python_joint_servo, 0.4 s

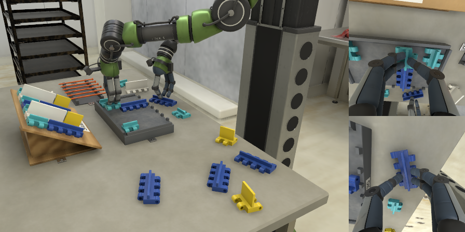R joints 7 -38 111 29 -40 134, 256 -208 38, -1 1 -100, -93 -38 0, 16, tips 0 -17 145, 12 16 146, -12 16 146. L joints -38 22 61 35 -61 116, 483 -161 77, 1 1 -100, -1 -100 -1, 2, tips 0 9 145, 12 -10 146, -12 -10 146. Torso joints 826. Base. Camera 802 807 482, -46 -78 -42, -86 50 1
right.servo_j([0.126, -0.672, 1.937, 0.514, -0.706, 2.332])
right.gripper.move(0.016)
right.move_thumb(0.000, -0.017, 0.145)
right.move_index(0.012, 0.016, 0.146)
right.move_middle(-0.012, 0.016, 0.146)
left.servo_j([-0.664, 0.377, 1.066, 0.607, -1.062, 2.022])
left.gripper.move(0.002)
left.move_thumb(0.000, 0.009, 0.145)
left.move_index(0.012, -0.010, 0.146)
left.move_middle(-0.012, -0.010, 0.146)
torso.move(0.826)
base.move(0.000, 0.000, 0.000)

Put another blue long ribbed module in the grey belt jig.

right.servo_j([0.130, -0.660, 1.902, 0.531, -0.687, 2.309])
right.gripper.move(0.004)
right.move_thumb(0.000, -0.011, 0.145)
right.move_index(0.012, 0.010, 0.146)
right.move_middle(-0.012, 0.010, 0.146)
left.servo_j([-0.663, 0.389, 1.010, 0.622, -1.028, 1.992])
left.gripper.move(0.000)
left.move_thumb(0.000, 0.002, 0.142)
left.move_index(0.012, -0.005, 0.144)
left.move_middle(-0.012, -0.006, 0.145)
